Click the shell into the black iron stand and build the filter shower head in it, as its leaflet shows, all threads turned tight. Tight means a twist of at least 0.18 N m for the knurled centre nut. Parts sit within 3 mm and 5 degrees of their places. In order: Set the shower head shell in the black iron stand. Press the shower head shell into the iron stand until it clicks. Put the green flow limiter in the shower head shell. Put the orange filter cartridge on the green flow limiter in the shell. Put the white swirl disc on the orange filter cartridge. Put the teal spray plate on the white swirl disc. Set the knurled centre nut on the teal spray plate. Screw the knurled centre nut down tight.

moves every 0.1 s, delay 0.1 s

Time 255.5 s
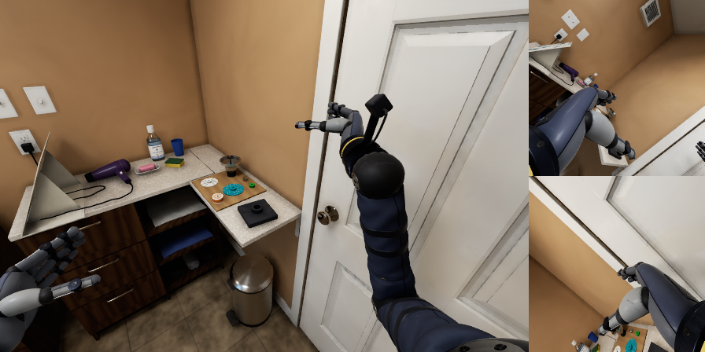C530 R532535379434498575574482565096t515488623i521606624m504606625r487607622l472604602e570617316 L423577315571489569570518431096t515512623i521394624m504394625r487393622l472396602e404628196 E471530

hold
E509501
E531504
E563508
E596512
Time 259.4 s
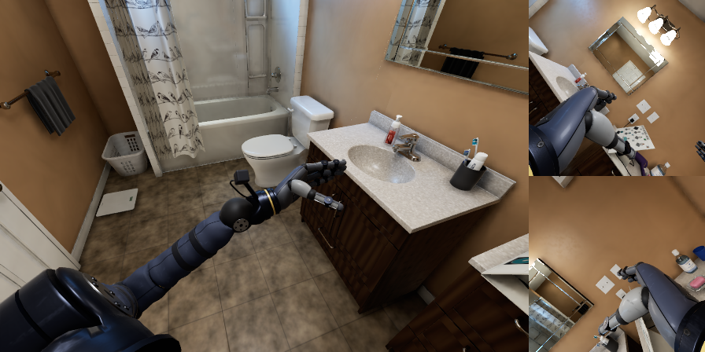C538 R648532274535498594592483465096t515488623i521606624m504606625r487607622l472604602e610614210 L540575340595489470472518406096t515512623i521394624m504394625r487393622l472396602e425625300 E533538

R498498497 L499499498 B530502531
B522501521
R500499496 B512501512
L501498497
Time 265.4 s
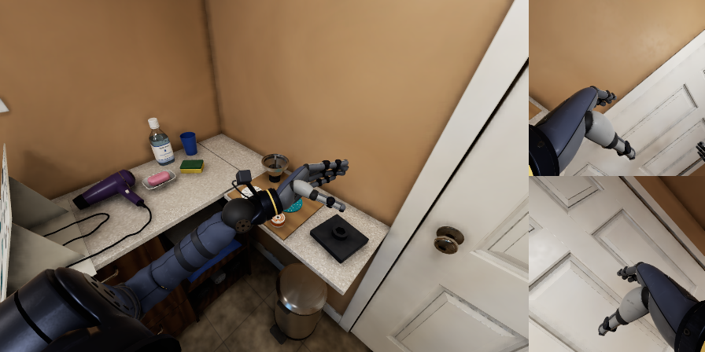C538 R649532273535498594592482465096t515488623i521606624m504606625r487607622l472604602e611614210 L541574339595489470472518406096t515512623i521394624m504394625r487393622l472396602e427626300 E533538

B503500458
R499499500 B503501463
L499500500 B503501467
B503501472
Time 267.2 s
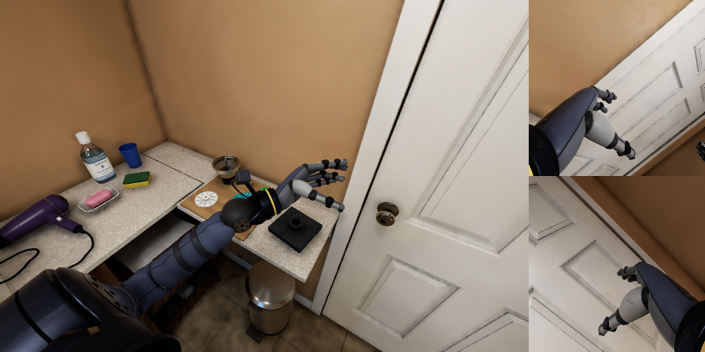C538 R648532274535498594592482465096t515488623i521606624m504606625r487607622l472604602e611614211 L541574340595489470472518406096t515512623i523395624m505394625r486442611l474429608e427626300 E533538

Lr502507467l503517460
Ll501500479
Lr500500498
L497501503500499500500t500494501i500508501m500507500r500500499l501500497
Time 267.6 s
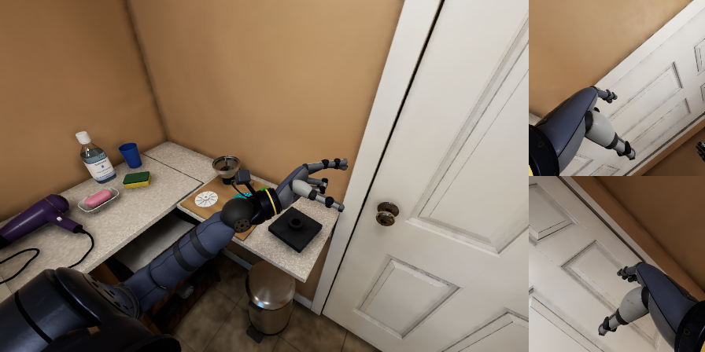C538 R648532274535498594592482465096t515488623i521606624m504606625r487607622l472604602e611614211 L540574340595489470472518406096t515512623i523394624m506394625r490460567l478461562e427626300 E533538

L488505509499498501500t500488501m500512500l500500498
L478510517499496502500t500492501i501507501m500511500
L468514525498493502500t500494500i501505500m500505500
L462517529498492503500t500493501i500505500m500503500
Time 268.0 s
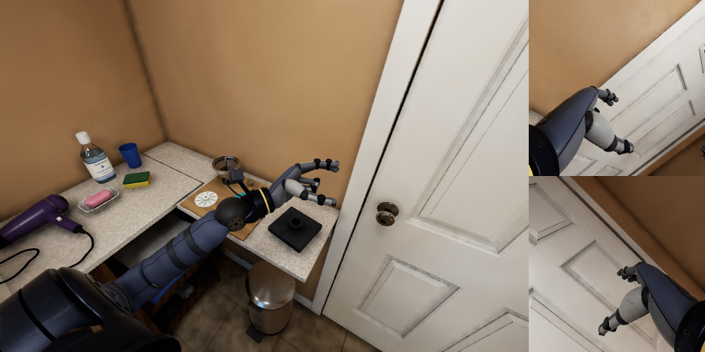C538 R648532274535498594592482465096t515488623i521606624m504606625r487607622l472604602e611614211 L534578345596491475476516404083t515502624i524403626m506405625r490460566l478461560e417621299 E533538

L460519531498492504500t500498500i500501500m500501500
L460518532498492503500i500501500
L460518532498492503500
L460518532497491503500i500501500
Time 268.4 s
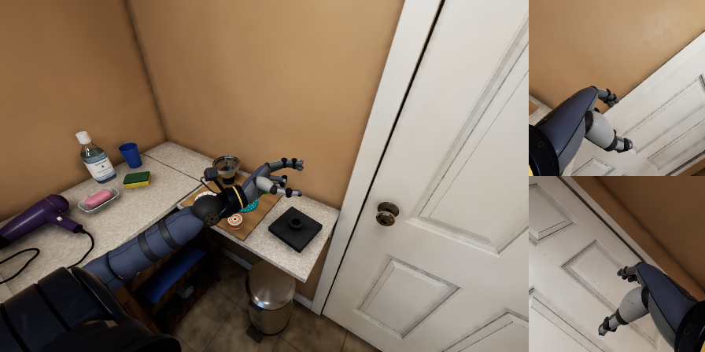C538 R648532274535498594592482465096t515488623i521606624m504606625r487607622l472604602e611614211 L519585358599495485486513402077t515499625i524406626m506407625r490460566l478461560e404611298 E533538

L460519532497491503500
L461519532498492503500
L461518532498492504500
L460518532497491504500
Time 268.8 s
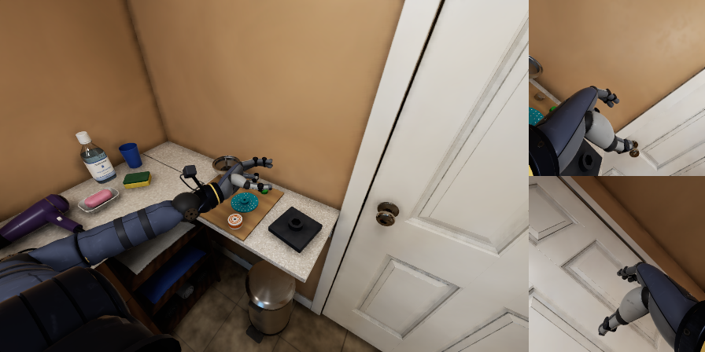C538 R648532274535498594592482465096t515488623i521606624m504606625r487607622l472604602e611614211 L499594374600500500500509400078t515500624i524407626m506407625r490460566l478461560e389590300 E533538

L460519532497491503500
L460519532498492503500
L460518532498492503500
L461518532498491504500
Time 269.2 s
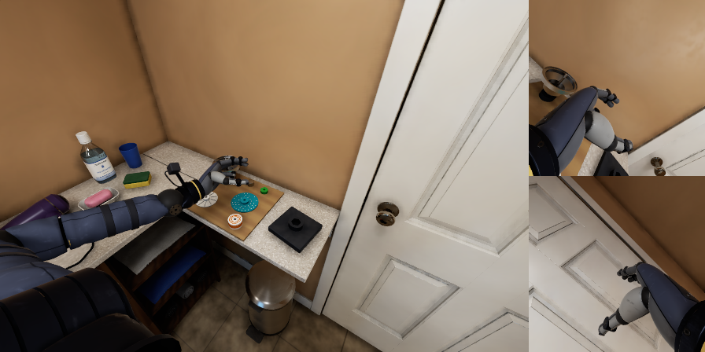C538 R648532274535498594592482465096t515488623i521606624m504606625r487607622l472604602e611614211 L481602389599505512512505401078t515500624i524407626m506407625r490460566l478461560e387579303 E533538

L461519532497491504500
L460519532497491503500
L460518532498491503500
L461518533498491504500
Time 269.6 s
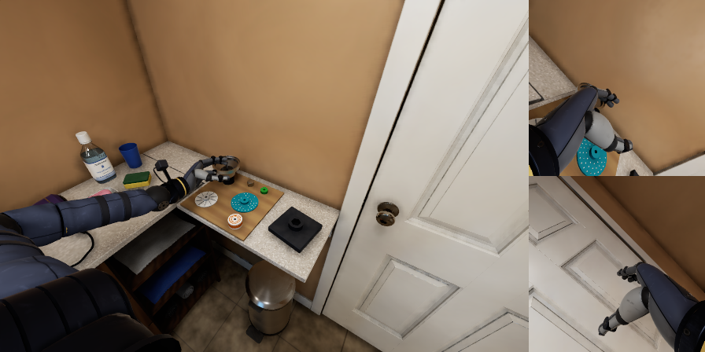C538 R648532274535498594592482465096t515488623i521606624m504606625r487607622l472604602e611614211 L466610401597510523523503403078t515500624i524407626m506407625r490460566l478461560e387576305 E533538

L463520533497491504500
L467524532497490504500
L477530531497489504500
L491532526497490504500
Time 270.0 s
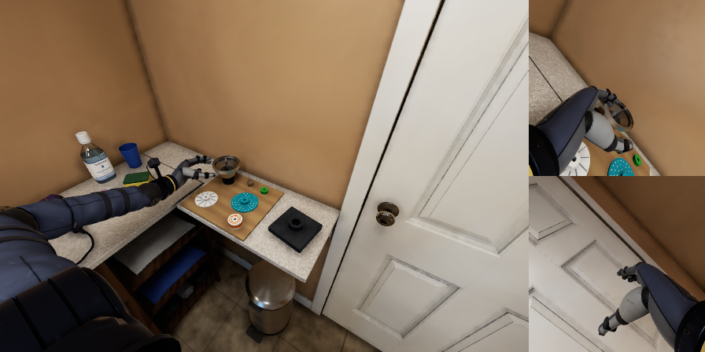C538 R648532274535498594592482465096t515488623i521606624m504606625r487607622l472604602e611614211 L448620418591518537537501407078t515500624i524407626m506407625r490460566l478461560e392582310 E533538

L504527517498492503500
L508518509499495502500
L505508503
L502502500500499501500
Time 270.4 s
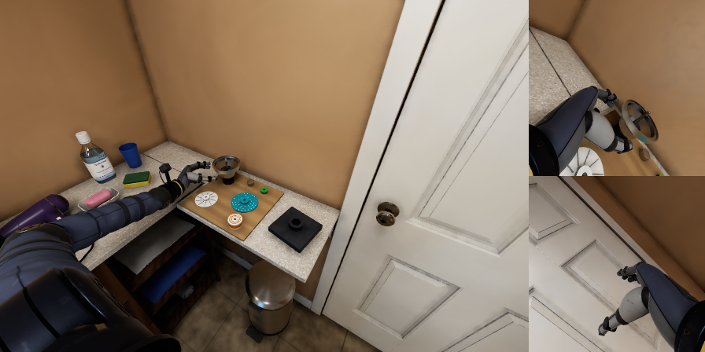C538 R648532274535498594592482465096t515488623i521606624m504606625r487607622l472604602e611614210 L449630424587522545546500411078t515500624i524407626m506407625r490460566l478461560e398592311 E533538

hold
hold
hold
L508506505
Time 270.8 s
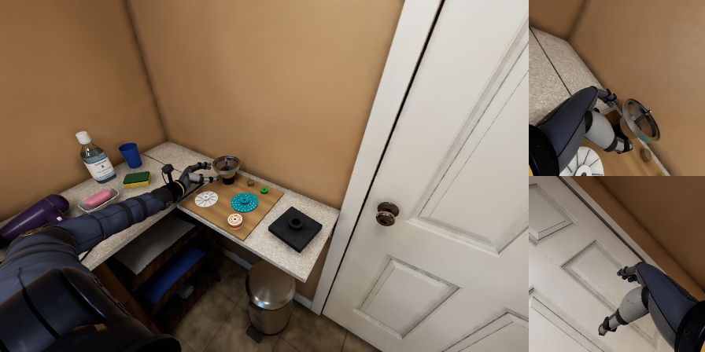C538 R648532274535498594592482465096t515488623i521606624m504606625r487607622l472604602e611614211 L449631424586522545546500411078t515500624i524407626m506407625r490460566l478461560e398593311 E533538

L516512509
L522510512
L523505513
L522501511
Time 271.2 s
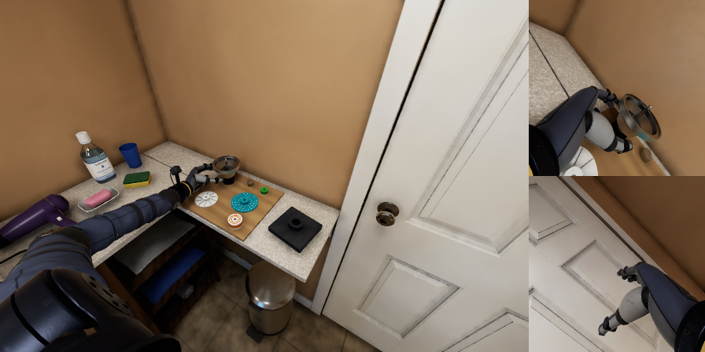C538 R648532274535498594592482465096t515488623i521606624m504606625r487607622l472604602e611614211 L456634428587522545546500411078t515500624i524407626m506407625r490460566l478461560e405598315 E533538

L518500509
L511500505
hold
L500500500
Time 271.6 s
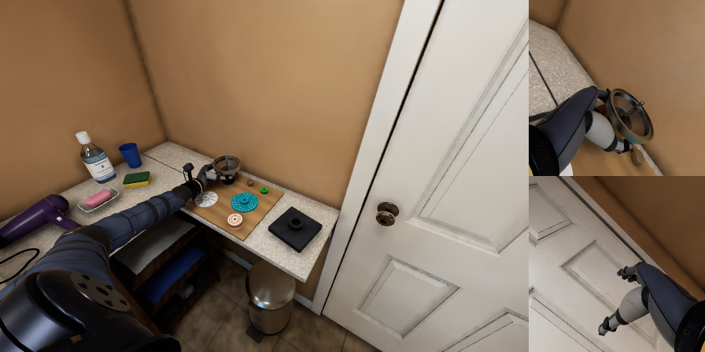C538 R648532274535498594592482465096t515488623i521606624m504606625r487607622l472604602e611614211 L463635432586522545546500411078t515500624i524407626m506407625r490460566l478461560e409600317 E533538

Lt500496500i500503500m500504500
Lt500488500i500511500m500512500
Lt500488500i500511500m500512500
Lt500489500i500511500m501512500
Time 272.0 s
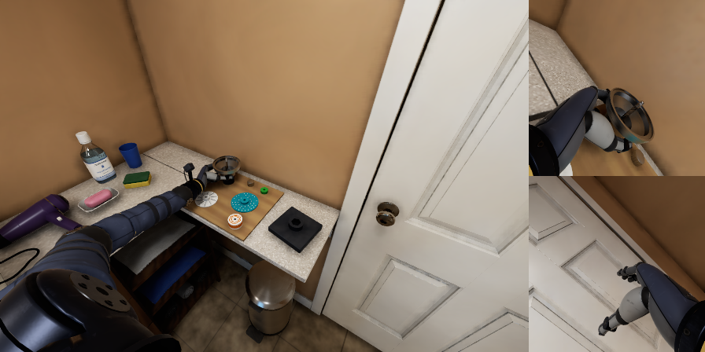C538 R648532274535498594592482465096t515488623i521606624m504606625r487607622l472604602e611614211 L462635432586522545546500411064t515493624i524413626m506414625r490460566l478461560e409600317 E533538

Lt500495500i500501500m501500500
Lt501483499i499504500m500504499r500500498l501500498
Lt502472496i499509499m499509497r500500497
Lt502471496i499512499m499512497r500500497l501500497
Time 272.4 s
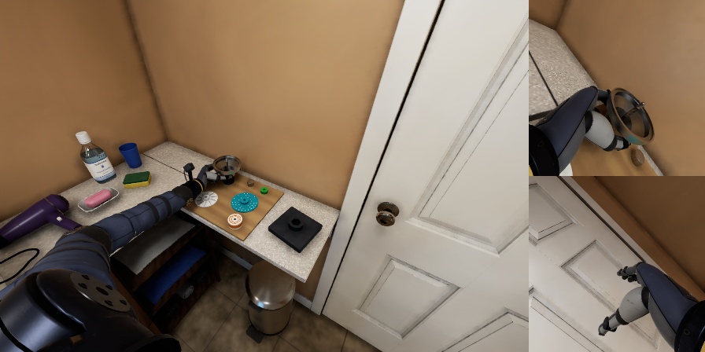C538 R648532274535498594592482465096t515488623i521606624m504606625r487607622l472604602e611614211 L463635432586522545546500411060t515491624i523415626m506417625r490460565l479461559e409600317 E533538

Lt502469495i500516499m500515497r500500497
Lm500515497r500500497l501500497
L500499500500500500500r500500497
Lt502469494r500500497l500500498
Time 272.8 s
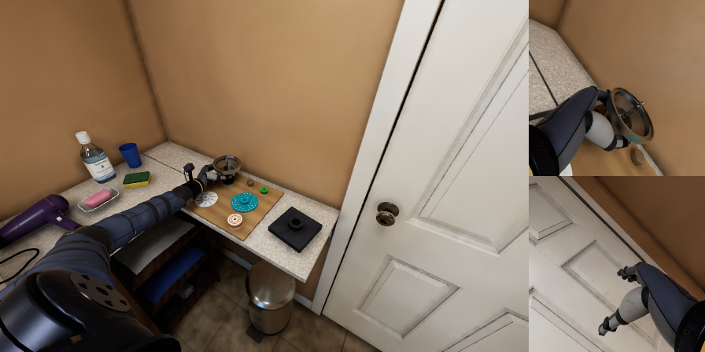C538 R648532274535498594592482465096t515488623i521606624m504606625r487607622l472604602e611614211 L463635432586522545546500411058t515491625i524417626m506418625r490460561l479461555e409600317 E533538

Lr500500497l500500498
hold
L499499500r500499498l500499498
L499499500500500499500
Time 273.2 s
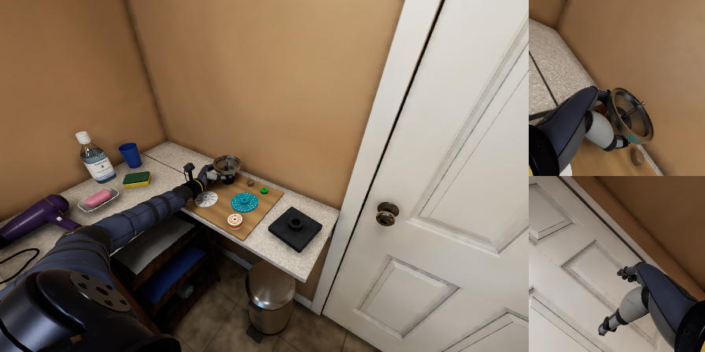C538 R648532274535498594592482465096t515488623i521606624m504606625r487607622l472604602e611614211 L463635432586523545546500411058t515490624i524417626m506418625r491460558l479461553e409600317 E533538

L498499501499500498500
L498497501498500497500r499499499l500499499
L498494501498500498500
L498486501499500499500
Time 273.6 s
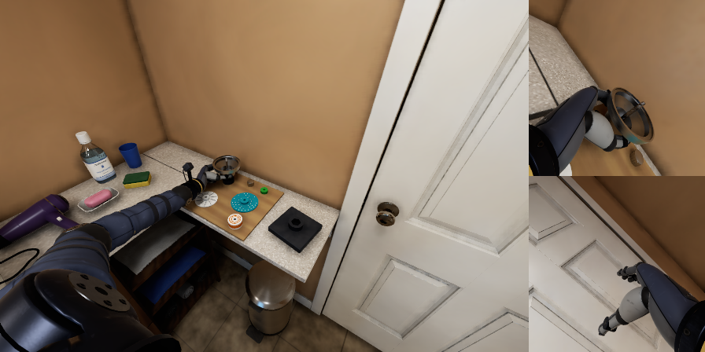C538 R648532274535498594592482465096t515488623i521606624m504606625r487607622l472604602e611614210 L462634432587521545546496411058t515491624i524417626m506418625r490459557l479459552e408598318 E533538

L499475500t503469494r500498499l500499499
L500467499
L503464497
L512471489500501500500
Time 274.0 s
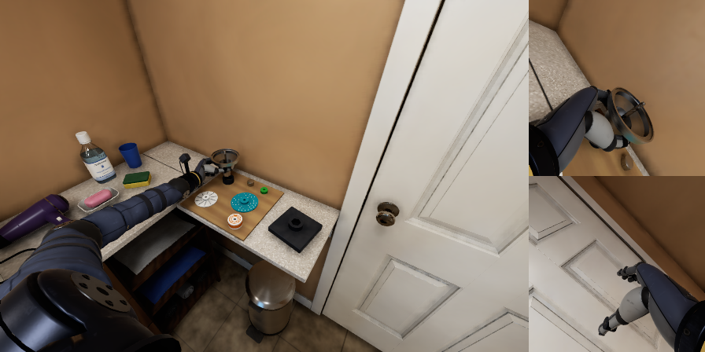C538 R648532274535498594592482465096t515488623i521606624m504606625r487607622l472604602e611614211 L462623432587520545546495411058t515490624i524416626m506418625r490457556l478458551e404595316 E533538

L524484477500502499500
L533495467500503500500
L537499463501503500500
L539500462501503500500e518538473
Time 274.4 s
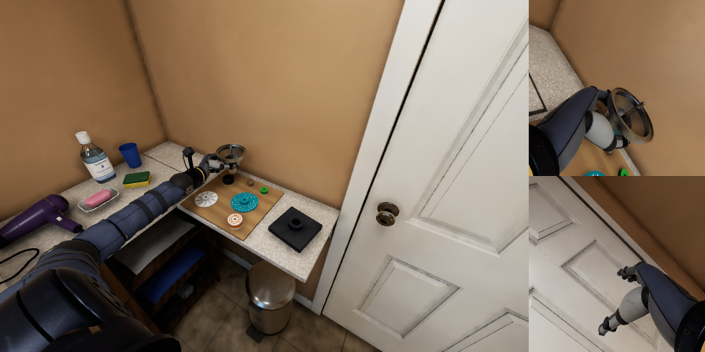C538 R648532274535498594592482465096t515488623i521606624m504606625r487607622l472604602e611614211 L473617421588521542544495410058t515490624i524416626m506418625r490457556l478458550e408610306 E533538

L539501461500503500500e519533474
L539500461500503499500e521530475
L539501461500503499500e522527476
L540502461501503500500e523524477
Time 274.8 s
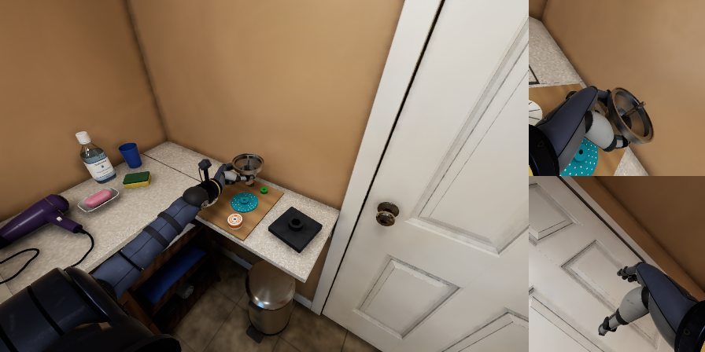C538 R648532274535498594592482465096t515488623i521606624m504606625r487607622l472604602e611614211 L490618404590520538540495409058t515490624i524416626m506418625r490457556l478458550e417624294 E533538

L540502461501503500500e525522477
L540502461500504499500e526520476
L539501462500504500500e527518476
L537502463500503500500e526516477
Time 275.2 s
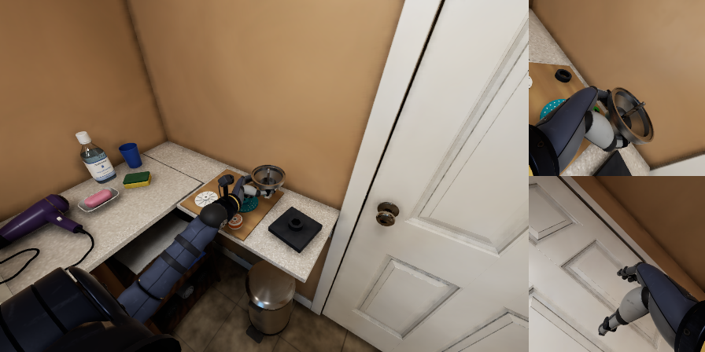C538 R648532274535498594592482465096t515488623i521606624m504606625r487607622l472604602e611614211 L507619387592520534536495407058t515490624i524416626m506418625r490457556l478458550e429633284 E533538

L534504466500503500500
L527505473
L520506480500502499500t504469494i499515498
L515509485
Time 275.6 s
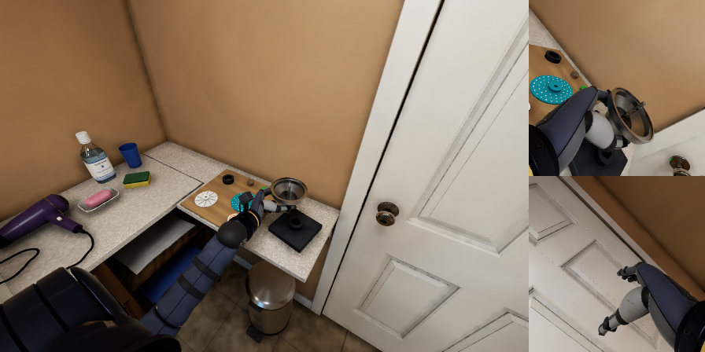C538 R648532274535498594592483465096t515488623i521606624m504606625r487607622l472604602e611614211 L521621374593520532533495406058t515490624i524416626m506418625r490457556l478458550e438637275 E533538

L512510488500501500500
L508508492500501500500
L504504496
hold
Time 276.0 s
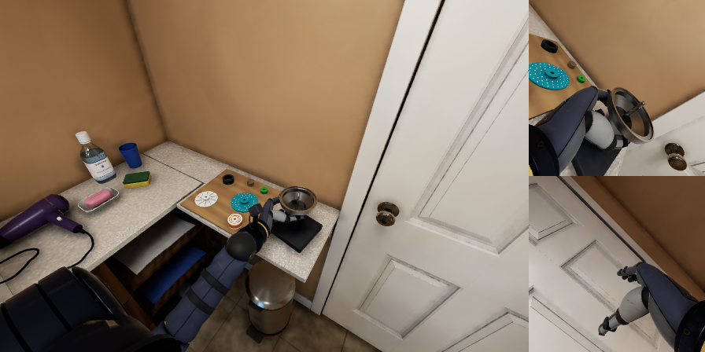C538 R648532274535498594592483465096t515488623i521606624m504606625r487607622l472604602e611614211 L525625369593520530532495405058t515490624i524416625m506418625r490457556l478458550e441638271 E533538

hold
hold
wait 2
L500501500
L500502500
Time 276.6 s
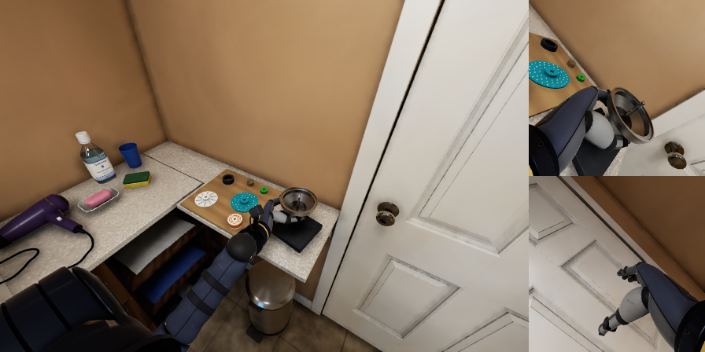C538 R648532274535498594592482465096t515488623i521606624m504606625r487607622l472604602e611614211 L525625369593520530531495405058t515490624i524416625m506418625r490457556l478458550e441638271 E533538

L500504500
L500505500
L499505499
L499505499
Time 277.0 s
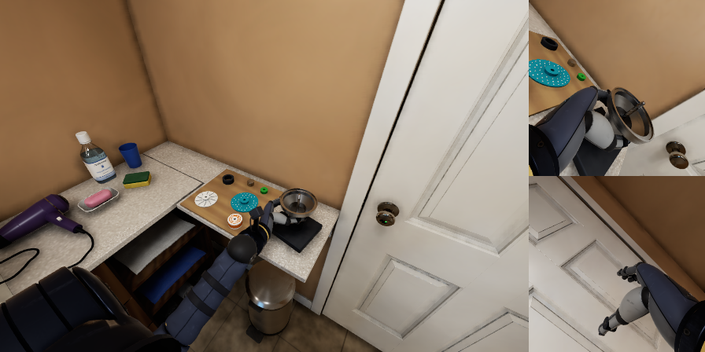C538 R648532274535498594592482465096t515488623i521606624m504606625r487607622l472604602e611614211 L526627369593520530531495405058t515490624i524416625m506418625r490457556l478458550e441638270 E533538

L500505500
L500505500
L500505500
L500505500
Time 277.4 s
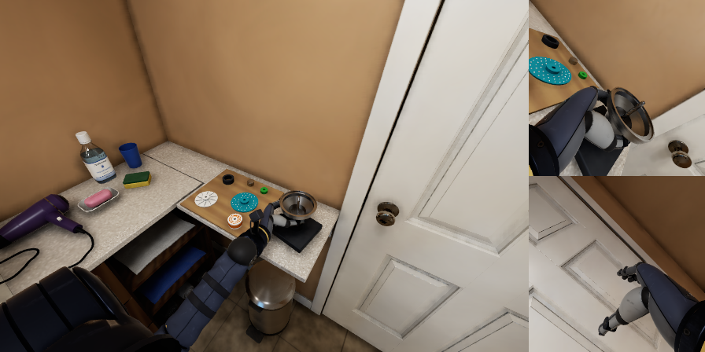C538 R648532274535498594592482465096t515488623i521606624m504606625r487607622l472604602e611614211 L525629369593520530531495405058t515490624i524416625m506418625r490457556l478458550e441638270 E533538

L500505499
L499504499
hold
hold
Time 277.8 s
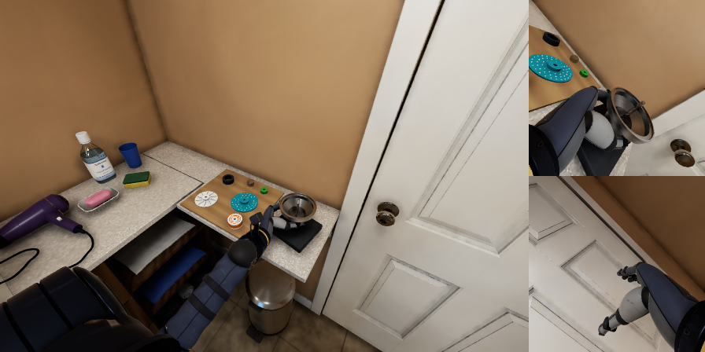C538 R648532274535498594592482465096t515488623i521606624m504606625r487607622l472604602e611614211 L525631369593520530531495405058t516490624i524416625m506418625r490457556l478458550e441638269 E533538

Lt501484499i499507500m500507499
Lt499500500i499500500m500501500
Lt500501500i500499500m500499500
L500500500t500502500i500497500m500497500
Lt500503500i500496500m500496500
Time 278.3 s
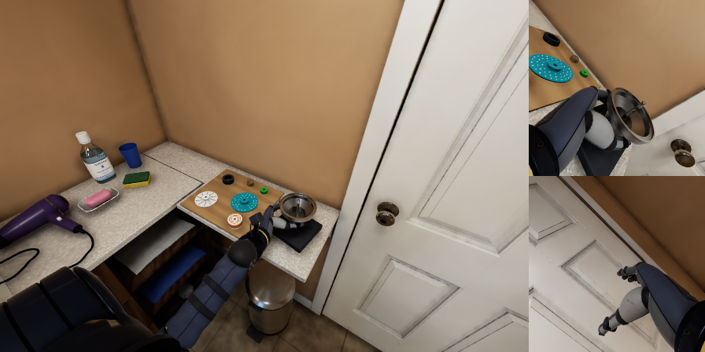C538 R648532274535498594592482465096t515488623i521606624m504606625r487607622l472604602e611614211 L525631369593520530531495405063t515493624i524414625m506416625r490457556l478458550e441638269 E533538

Lt500507500i500492500m500492500r500501502l500501501
Lt500508500i500493500m500492500r500503503l501502505
Lt500505500i500496500r500502506l500501504
Lt500501500r500501504l501502504
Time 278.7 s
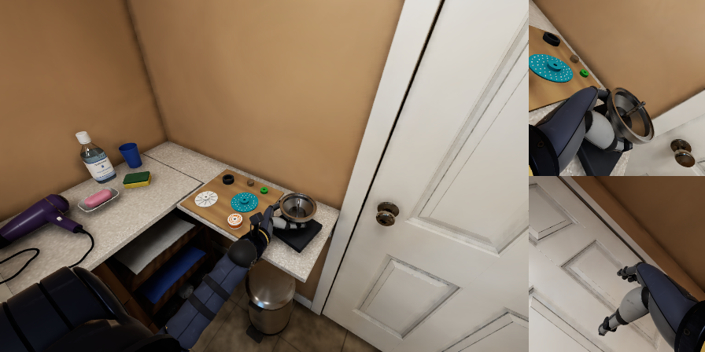C538 R648532274535498594592482465096t515488623i521606624m504606625r487607622l472604602e611614211 L525631369593520530531495405078t515501624i524407626m506408625r490460559l478460554e441638269 E533538

Ll500501504
L494500498500500501500r500500502l501501504
L483499495500501503500r500500502
L473498492500502504500r500500502
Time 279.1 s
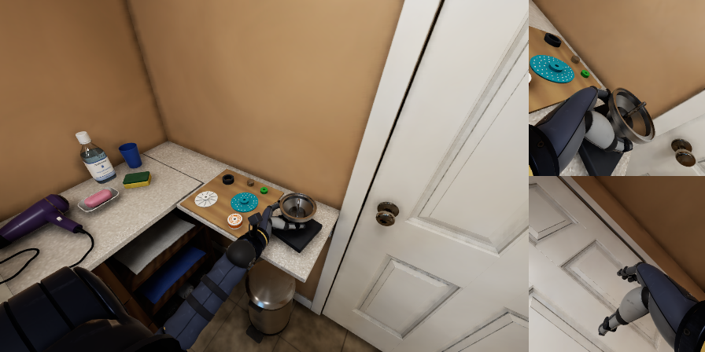C538 R648532274535498594592483465096t515488623i521606624m504606625r487607622l472604602e610614211 L522631368593522530531496405078t515500624i524407626m506407625r490460563l479461559e437638269 E533538

L467498490501502504500r500500502l500500501e458487497
L469496491501502506500r500500502
L478492493500504510500r500500502
L488488496500505513500
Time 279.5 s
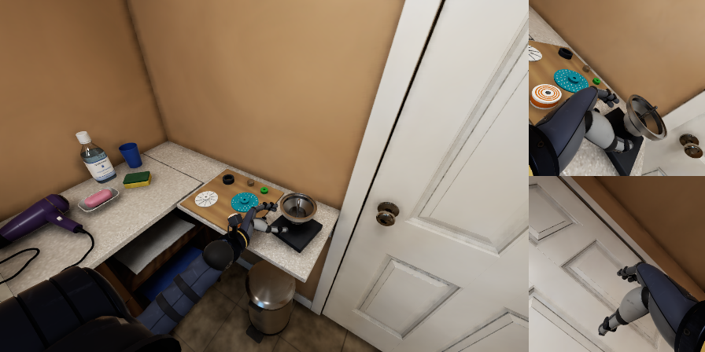C538 R648532274535498594592482465096t515488623i521606624m504606625r487607622l472604602e611614211 L511630365592529527529499404078t515500624i524407626m506407625r490460565l479461559e424633268 E533538

L496486499500506515500
L501484501500507517500
L503484501501507518500
L503484501501507518500
